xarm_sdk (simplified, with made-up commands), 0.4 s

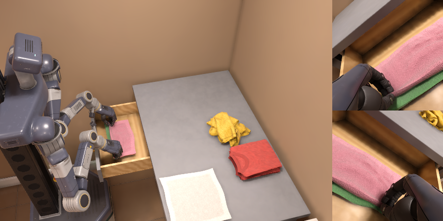R 327 -52 726, -5 11 -99, 100 0 -5, 0, tips 17 44 122, 21 60 126, 4 58 126, -13 53 122, -28 55 109. L 328 159 724, -5 -5 -100, -100 0 5, 0, tips 17 -44 122, 21 -60 126, 4 -58 126, -13 -53 122, -27 -54 109. Base. Camera 344 -1142 2180, 17 66 -73, 97 -24 0
right.set_servo_cartesian([327.1, -52.3, 725.7, -177.0, -6.2, 89.8])
right.set_gripper_position(3)
right.move_thumb(17.4, 43.8, 122.2)
right.move_index(21.5, 60.0, 125.8)
right.move_middle(3.9, 58.3, 125.6)
right.move_ring(-12.7, 52.8, 121.7)
right.move_little(-28.0, 54.8, 109.2)
left.set_servo_cartesian([327.5, 158.5, 724.3, 177.0, -3.0, -90.0])
left.set_gripper_position(3)
left.move_thumb(17.0, -43.6, 121.8)
left.move_index(20.9, -59.7, 125.8)
left.move_middle(4.0, -58.1, 125.5)
left.move_ring(-12.8, -52.6, 121.8)
left.move_little(-27.1, -54.3, 109.2)
base.move(0.0, 0.0, 0.0)

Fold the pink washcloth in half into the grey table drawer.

right.set_servo_cartesian([327.1, -52.2, 725.6, -177.0, -6.2, 89.8])
right.set_gripper_position(170)
right.move_thumb(14.3, 28.0, 124.9)
right.move_index(21.0, 63.1, 125.9)
right.move_middle(3.9, 62.3, 124.6)
right.move_ring(-12.6, 62.8, 121.7)
right.move_little(-27.1, 64.2, 109.2)
left.set_servo_cartesian([327.5, 158.6, 724.2, 177.0, -3.0, -90.0])
left.set_gripper_position(172)
left.move_thumb(14.0, -27.6, 125.2)
left.move_index(20.9, -62.7, 125.8)
left.move_middle(4.1, -62.1, 125.5)
left.move_ring(-12.8, -62.6, 121.8)
left.move_little(-27.5, -64.4, 109.2)
base.move(0.0, 0.1, 0.0)
